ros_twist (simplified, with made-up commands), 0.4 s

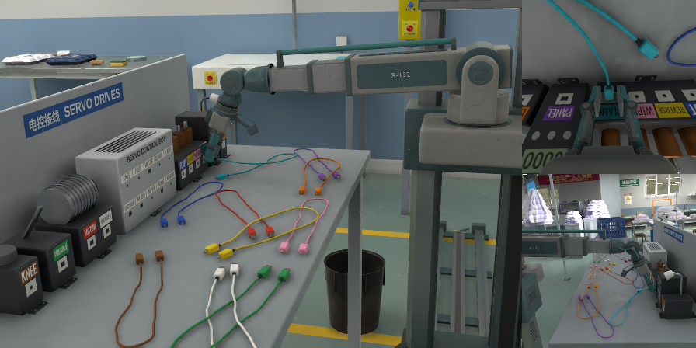R 41 -712 52, 0 -37 -93, 100 0 0, 26. Base. Camera 1686 -49 537, -91 -29 -30, -29 96 -4

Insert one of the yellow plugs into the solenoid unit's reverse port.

twist: {linear: {x: 0.062, y: 0.073, z: 0.084}, angular: {x: -0.01, y: 0.00, z: 0.03}}
gripper: {position: 0.026}
cmd_vel: {linear: {x: 0.000, y: 0.000}, angular: {z: 0.000}}
